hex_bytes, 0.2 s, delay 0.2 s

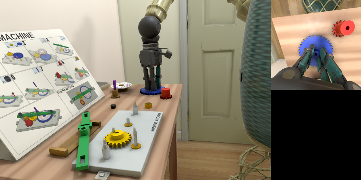R 54 240 847, 0 100 0, -62 0 -78, 19. Camera 268, -2 29 96, 100 8 0

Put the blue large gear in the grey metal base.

807821731800800800D91
